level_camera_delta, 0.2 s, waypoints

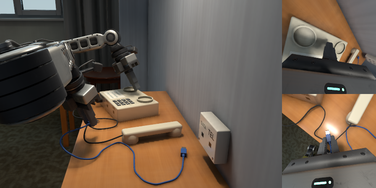R -145 284 644, 23 91 33, 83 -1 -56, 14. L -17 262 918, 44 88 -16, 54 -40 -74, 0. Base. Camera 347, 0 30 95, 100 0 0

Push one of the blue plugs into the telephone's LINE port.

R499500538501519498486 L500501500 B500500500
